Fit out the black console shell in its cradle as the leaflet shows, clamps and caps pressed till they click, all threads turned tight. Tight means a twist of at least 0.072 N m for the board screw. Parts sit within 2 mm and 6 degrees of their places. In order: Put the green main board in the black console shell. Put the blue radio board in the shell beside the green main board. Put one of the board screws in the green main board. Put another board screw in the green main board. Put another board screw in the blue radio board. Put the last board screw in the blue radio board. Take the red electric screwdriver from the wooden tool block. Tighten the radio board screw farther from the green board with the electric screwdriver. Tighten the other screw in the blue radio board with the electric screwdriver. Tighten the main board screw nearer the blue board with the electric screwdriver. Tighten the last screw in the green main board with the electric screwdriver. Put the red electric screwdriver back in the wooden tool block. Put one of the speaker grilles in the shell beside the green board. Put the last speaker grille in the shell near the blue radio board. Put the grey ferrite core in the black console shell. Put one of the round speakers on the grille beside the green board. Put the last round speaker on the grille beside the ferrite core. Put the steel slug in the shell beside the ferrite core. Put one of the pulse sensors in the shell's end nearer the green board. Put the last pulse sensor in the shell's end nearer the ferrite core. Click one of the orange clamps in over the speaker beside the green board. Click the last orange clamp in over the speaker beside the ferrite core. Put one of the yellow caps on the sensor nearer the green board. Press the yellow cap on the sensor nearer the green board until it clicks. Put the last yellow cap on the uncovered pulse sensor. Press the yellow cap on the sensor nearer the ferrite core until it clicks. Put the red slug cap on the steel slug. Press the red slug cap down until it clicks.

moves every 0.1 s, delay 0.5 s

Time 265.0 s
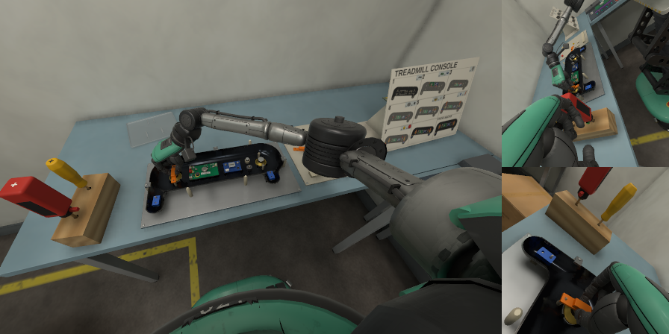C551 R443622342495600501402495483000t515535624i516556625m507545563r489542556l478542551e543563314 L373576279500600500413500451015t517475607i517432608m506457574r490459566l479461559e383517196 E485547

R501498500
R501497500
hold
hold
hold
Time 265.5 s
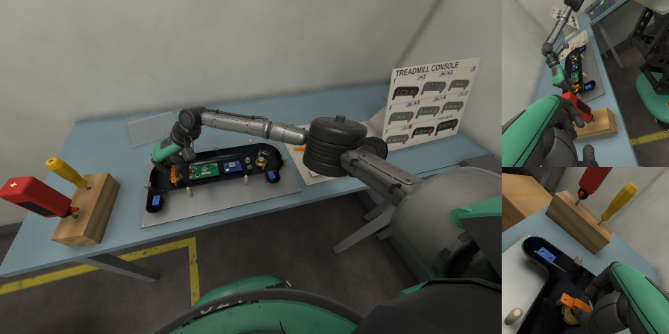C552 R444622342496600501402496483000t515535624i516556625m507545563r489542556l478542551e544562314 L373576279500600500413500451015t517475607i517432608m506457574r490459566l479461559e383517195 E485547

Rt501508498i502491497
Rt500501500i500499500
Rt500499500i500501500
Rt500499500i499502500
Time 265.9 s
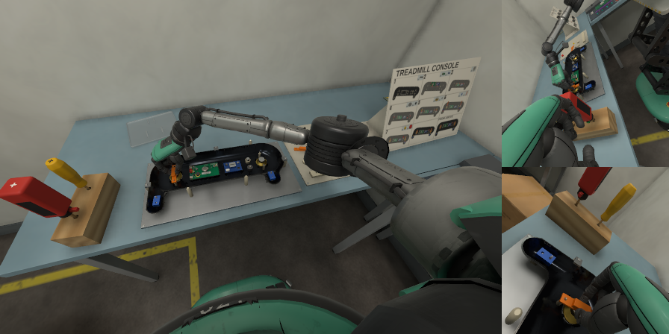C552 R444621342496600500402496483002t515534624i516557625m507545563r489542556l478542551e544562314 L373576278500600500413500451015t517475607i517432608m506457574r490459566l479461559e383517195 E485547

Rt500498499i500502499
Rt500498500i499502500
Rt500498500i500502500
Rt500499500i499503500m500500502r500499502l500499501
Rm500499505r501497503l500500503
R500498500i500502500m500499504r500499506l500499503
R500496500m499499507r500499504l501498506
R500494500r500500503
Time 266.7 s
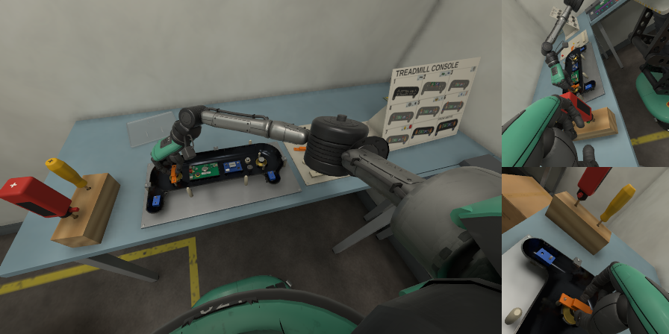C552 R444621342496600500402496483006t514532624i516560625m507545563r489542556l478542551e544562314 L373576279500600500413500451015t517475607i517432608m506457574r490459566l479461559e383517195 E485547

R501486500t501499501m499500505r500500502l500500503e503491505
R502473500500501500500m500500502r500500502l500500502
R512470503500505500500m500500502r500500502
R527477508500512499500r500500502
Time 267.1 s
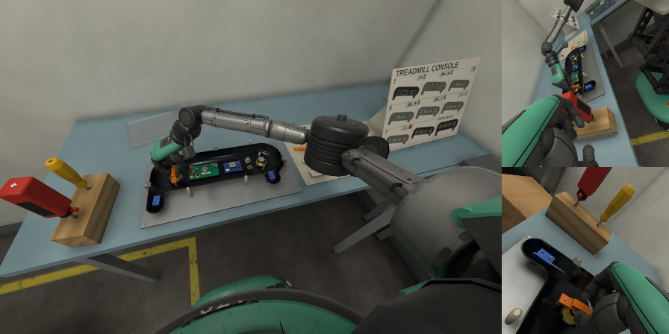C552 R444620342496600500402496483007t514531624i515563625m507544567r490540560l478541554e544562314 L373576279500600500413500451015t517475607i517432608m506457574r490459566l479461559e383517195 E485547

R538487512499516499500r500500502l501500501
R541495513499518500500
R542499513499518500500e543493498
R542501513499518500500e540492496
